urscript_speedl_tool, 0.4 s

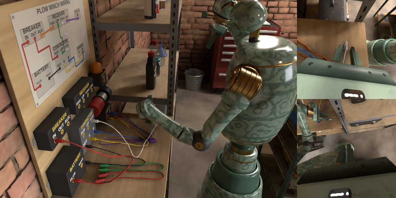R 310 376 1200, -34 94 2, 6 0 100, 6. L 30 747 1053, 23 77 60, 93 0 -36, 24. Base. Camera 794, 0 50 87, 100 0 0

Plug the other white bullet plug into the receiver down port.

speedl(in_tool([0.000, 0.000, 0.000, 0.00, 0.00, 0.00]), a=5) # right
rq_move(236) # right
speedl(in_tool([0.000, 0.004, 0.062, -0.03, 0.00, 0.04]), a=5) # left
rq_move(200) # left
set_base([0.000, 0.000, 0.000])
